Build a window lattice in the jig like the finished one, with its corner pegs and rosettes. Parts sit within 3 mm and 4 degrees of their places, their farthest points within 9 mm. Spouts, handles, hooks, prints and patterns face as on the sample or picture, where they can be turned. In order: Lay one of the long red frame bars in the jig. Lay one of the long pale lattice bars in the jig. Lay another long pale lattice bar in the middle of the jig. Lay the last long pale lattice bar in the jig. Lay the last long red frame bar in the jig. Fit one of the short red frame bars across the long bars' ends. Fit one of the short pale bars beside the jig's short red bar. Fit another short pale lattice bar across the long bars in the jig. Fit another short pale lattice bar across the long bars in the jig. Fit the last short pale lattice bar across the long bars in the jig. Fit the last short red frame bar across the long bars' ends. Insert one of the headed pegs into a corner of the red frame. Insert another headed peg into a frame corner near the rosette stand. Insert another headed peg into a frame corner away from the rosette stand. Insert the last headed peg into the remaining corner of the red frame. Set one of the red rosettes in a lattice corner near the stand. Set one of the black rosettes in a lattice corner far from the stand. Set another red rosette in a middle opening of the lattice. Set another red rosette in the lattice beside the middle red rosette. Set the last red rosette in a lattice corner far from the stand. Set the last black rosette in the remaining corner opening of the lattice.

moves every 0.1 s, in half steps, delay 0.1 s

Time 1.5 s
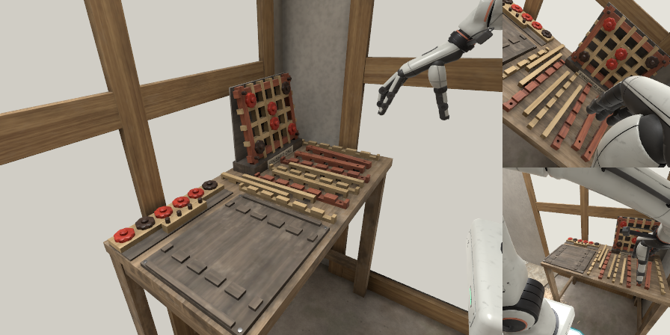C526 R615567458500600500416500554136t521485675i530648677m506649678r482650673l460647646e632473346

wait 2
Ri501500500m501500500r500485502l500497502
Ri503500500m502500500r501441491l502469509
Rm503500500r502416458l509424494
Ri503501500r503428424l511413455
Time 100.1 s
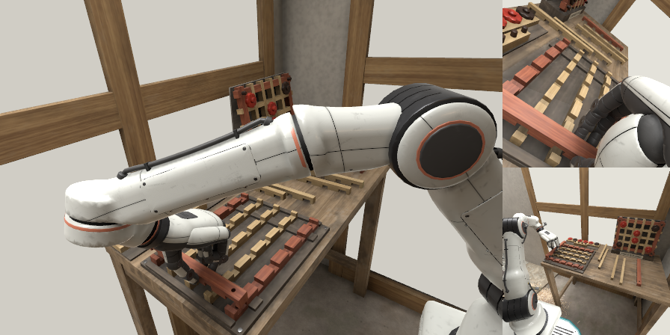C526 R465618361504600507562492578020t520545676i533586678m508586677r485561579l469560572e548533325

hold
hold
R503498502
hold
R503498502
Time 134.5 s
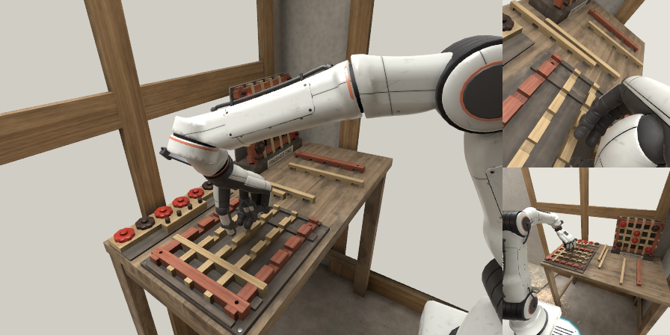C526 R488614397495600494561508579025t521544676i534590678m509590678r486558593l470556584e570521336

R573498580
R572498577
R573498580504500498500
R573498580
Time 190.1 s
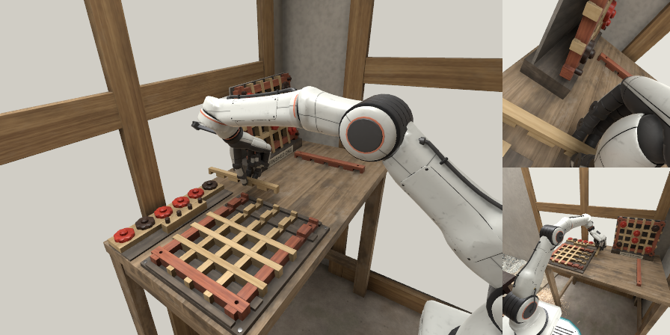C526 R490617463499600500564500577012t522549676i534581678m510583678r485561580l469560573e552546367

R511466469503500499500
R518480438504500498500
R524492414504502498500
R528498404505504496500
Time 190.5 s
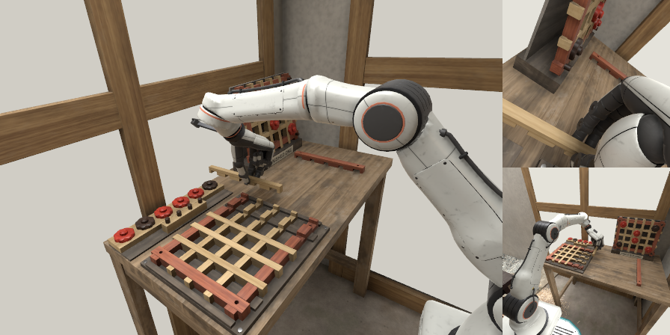C526 R493614452500600503564498577012t522549676i534581678m510583678r485561580l469560573e557535358

R531498403
R530498401500502496500
R530498401503504495500
R529498402503504495500
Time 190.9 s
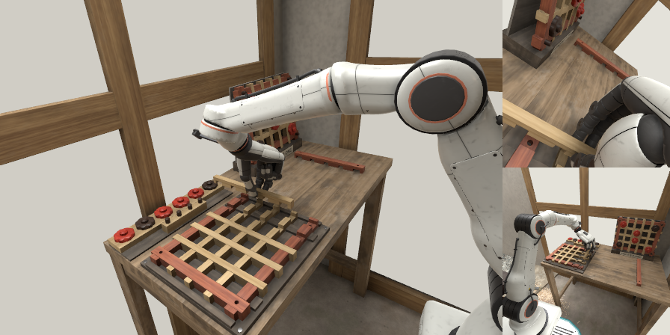C526 R500614427502600507566493575012t522549676i534581678m510583678r485561580l469560573e566525346

R529498407500504496500
R526500415500504496500
R520508435
R512520463
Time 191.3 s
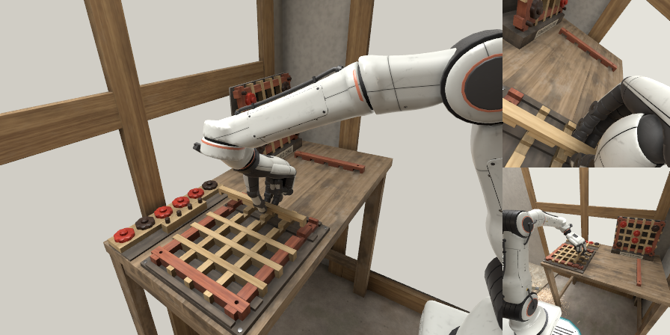C526 R504615412504600509567491574012t522549676i534581678m510583678r485561580l469560573e572521337

R506522483
hold
R501500498
hold
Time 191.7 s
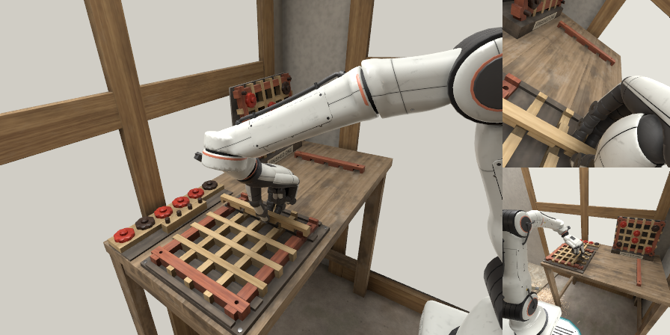C526 R505618410505600508567491574012t522549676i534581678m510583678r485561580l469560573e572521337

hold
R502502501503500499500
R499506502504500498500
R500506500
R500502500t503532488m498481491
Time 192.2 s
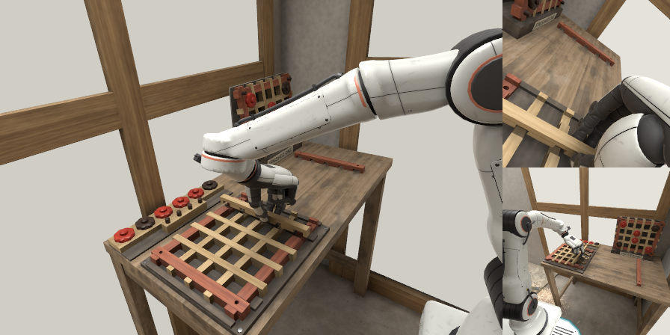C526 R505619410506599509567489574012t522549676i534581678m510583678r485561580l469560573e571521337

R503502499
R503504499
R503506499
R502504501
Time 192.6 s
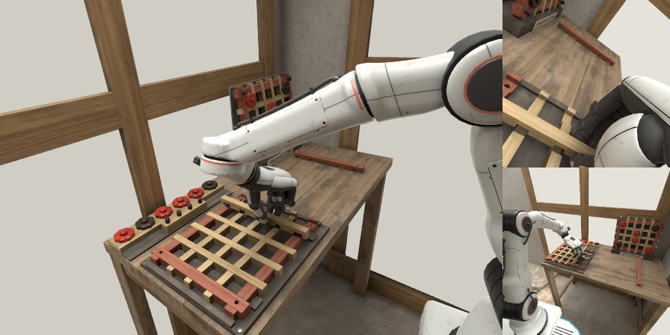C526 R505620410506599509567489574012t522549677i534581678m510582678r485561580l469560573e570521337

hold
hold
R501498498
hold
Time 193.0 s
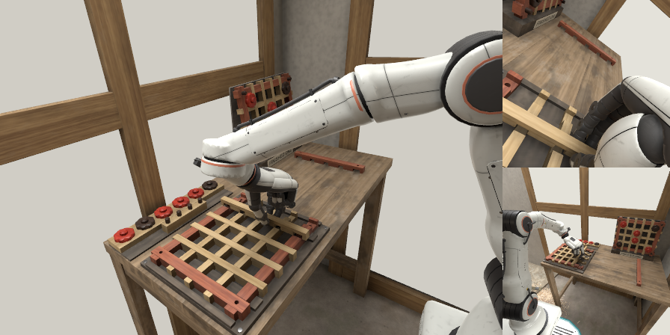C526 R505621410506599509567489574012t522549677i534581678m510582678r485561580l469560573e570521337

R503500499503500499500
R500502500505500496500
R498506499507498493500
R498508499509498494500
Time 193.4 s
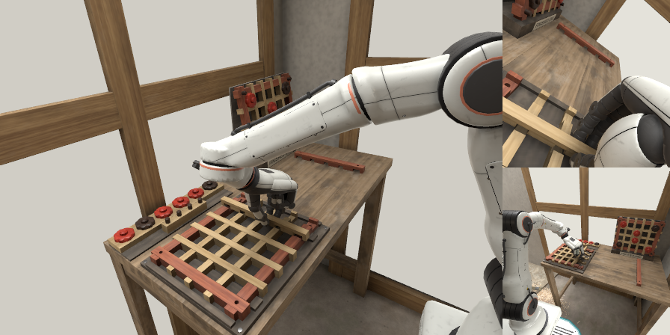C526 R504622410509599513566484574012t522549677i534581678m510582678r485561580l469560573e569522337

R498508499508500495500
R498504496505500496500
R498502496
R498502496
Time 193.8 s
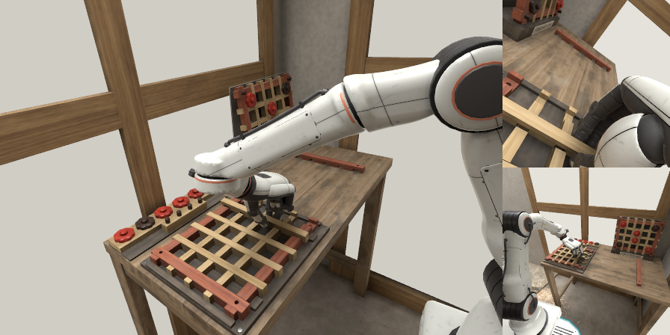C526 R504622410512598516565480573012t522549676i534581678m510582678r485561580l469560573e566523337

R496502495499500502500
R499504497492500505500
R500506500487500509500
R502506501486500510500
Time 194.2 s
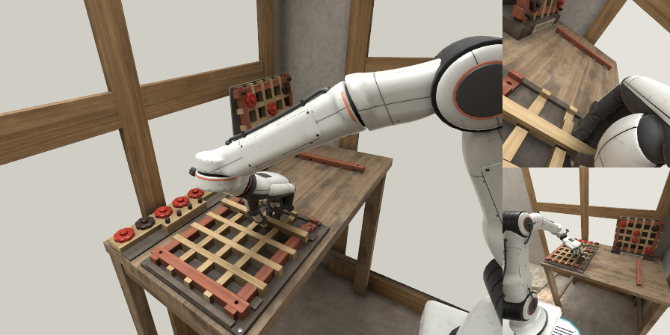C526 R504623410508599511566487574012t522549676i534581678m510583678r485561580l469560573e568522338

R502506501488500511500
R500506500
R498506499496500502500m498480490
hold
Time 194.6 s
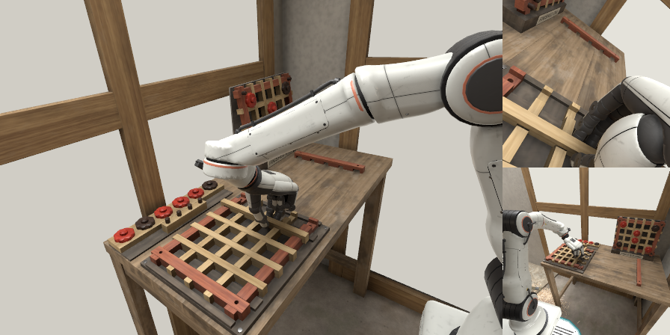C526 R504623410504600507567492574012t522549676i534581678m509583678r485561580l469560573e570521338

R498504499
hold
R500498500495498504500
R502494501490498505500
R502492501484500511500
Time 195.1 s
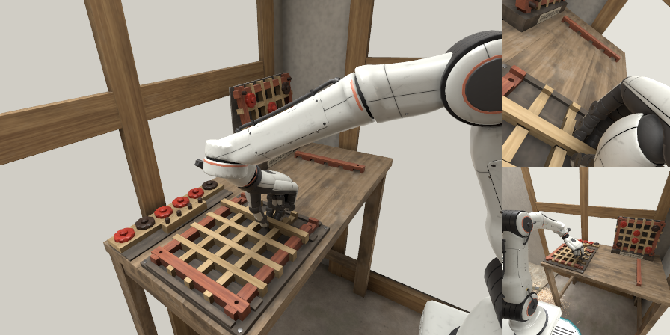C526 R504623410502600504566496575012t522549677i534581678m509583678r485561580l469560573e571521338

R502492504478500517500
R503496502481500514500
R503502502489500510500
R502502504
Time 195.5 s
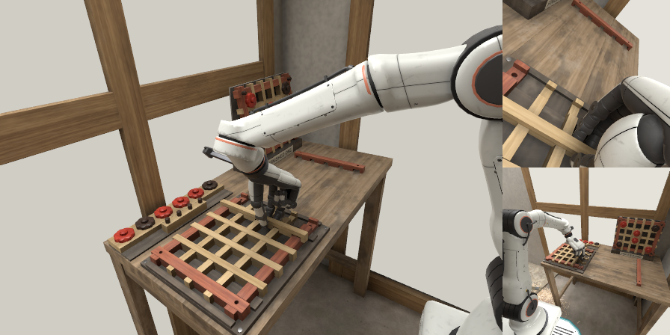C526 R504622409493599491566511575012t522549677i534581678m509582678r485561580l469560573e575520339

R506502506
R507500507
R506500506
R503500502506500494500
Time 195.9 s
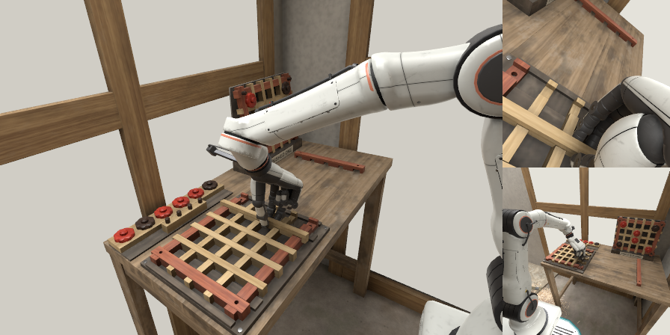C526 R505623410492599491565512575012t522548677i534581678m509582678r485561580l469560573e576520339

R500502500513500491500
R498504496514502490500
R498502496511502490500
R498502499506500494500
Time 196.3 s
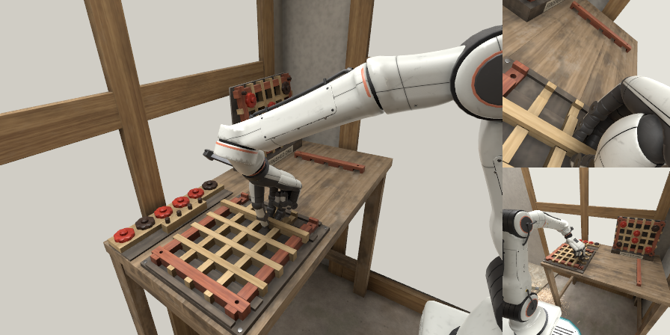C526 R505623410498600498566502575012t522548677i534581678m509582678r485561580l469560573e573521339

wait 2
Rt501517495i498492497m499490495
Rt499500500i500499500m500499500
Rt500499500i500501500m500501500
Rt500499500i500502500m500502500
Rt501499500i500503500m500502500
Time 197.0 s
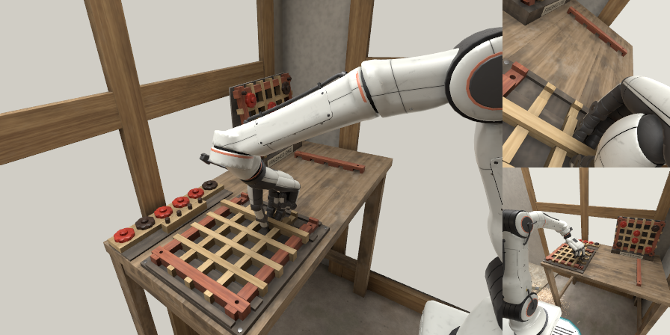C526 R505623410500600500566500575016t521546677i534582678m509584678r485561580l469560573e572521339

Rt501498500i500503500m500503500
Rt501495500i500508500m500506500r500497504l501497503
Ri500509500r501496505l500498504
Rt500499500i500508500m500503500r500497509l501497508
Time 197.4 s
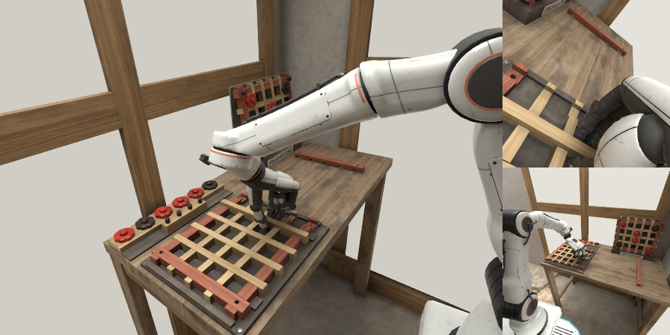C526 R504623410500600500566500575024t522542677i534587678m509588678r485559582l469558574e572521339

Ri500505500r500500506l501500505
Rr500500504l501500503
Ri500501500r500500503l501500502
Ri500499500r500500503l500500502
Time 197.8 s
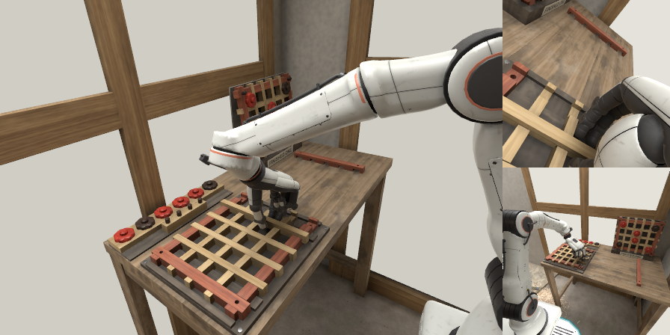C526 R504623410500600500566500575028t522542677i534593678m509590678r486557589l469557580e572521339

Ri500498500r500500503l500500502
R503488499i500498500r500500503l500500502
R501470498i500498500
R491464499498498503500i500498500
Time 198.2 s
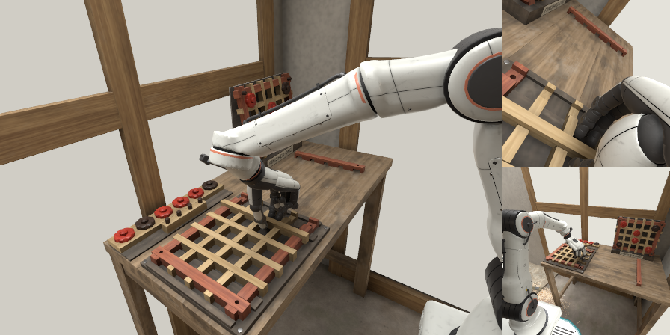C526 R505622410500600500566500575027t522542677i534592678m509590678r486557593l469556583e573520338

R471478501494494506500l501499501
R461496501493492507500
R461506499493492507500
R472512499494496506500
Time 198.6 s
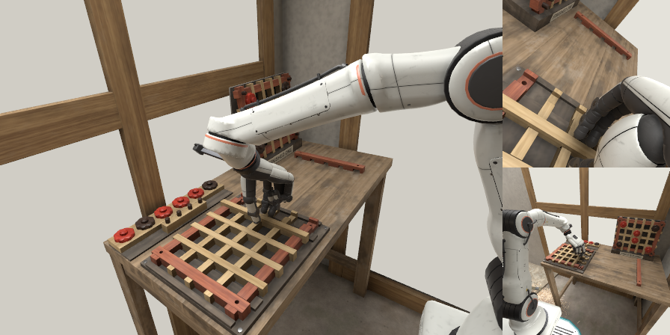C526 R497619410496600495562506578026t522542677i534590678m509590678r486557594l470555584e571521339

R488516500
R500520500
R502524497499498502500
R502526497t499501499m500501500
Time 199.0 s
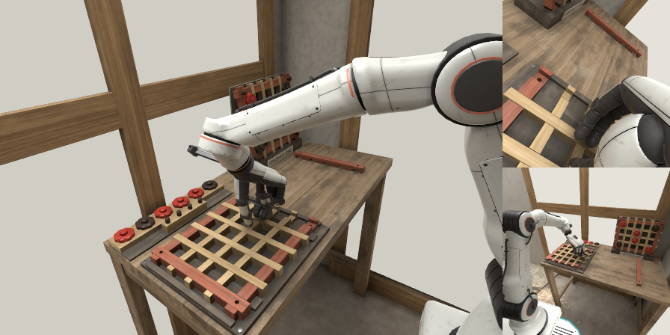C526 R495620411494600495561507579024t522542677i533588677m509588677r486557594l470555584e570522340

R500526496497500501500
Ri501503502m500503501
Ri501504502
Ri502505502m500504502
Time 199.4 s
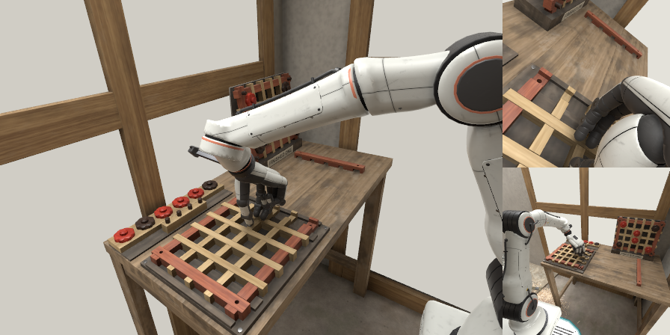C526 R495620411494600496562507579023t521543676i533587677m509588677r486557594l470555584e570522340

R502512494
R500490496i502506502m500504502
R511474512t500495500i501510502m500508501
R533462540i500506500m500505500
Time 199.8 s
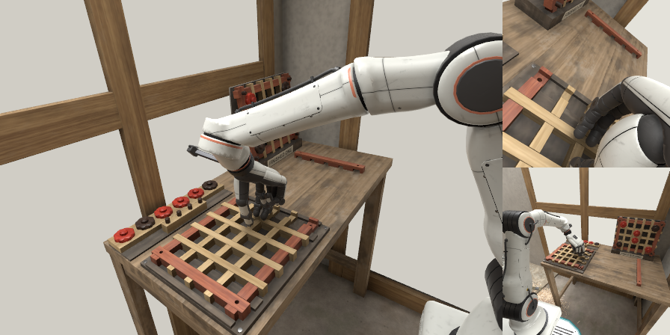C526 R495618411495600495561508579029t521543676i535593679m509593679r486557594l470555584e571522340

R554468563500500500500i499502499m500502499
R566484578i499498499
R569498585
R569498585503500499500m500499500
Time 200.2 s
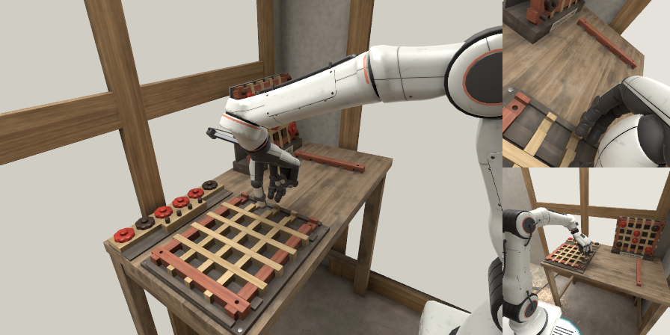C526 R509614427495600494561508579035t521539676i534595678m509595678r486557594l470555584e576520343

R569498585
R568498584504500498500
R569498585
R569498585506502499500
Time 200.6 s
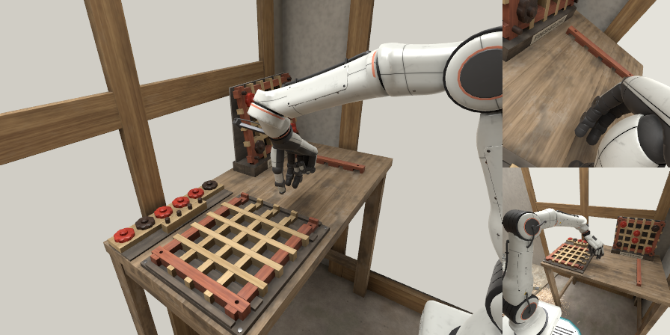C526 R524614446496600494561507579034t521539676i534594678m509594678r486557594l470555584e580521348

R568498586
R568500586504500498500
R568498586504500498500
R568498584
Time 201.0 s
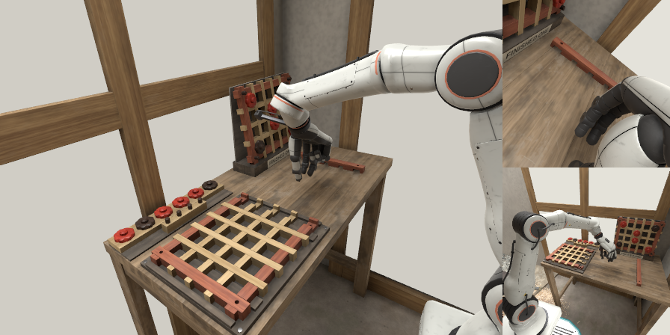C526 R539614465496600496561506579034t521539676i534594678m509594678r486557594l470555584e582523355

R568498584506500499500
R569498585
R569498585504502498500
R568500586504502498500
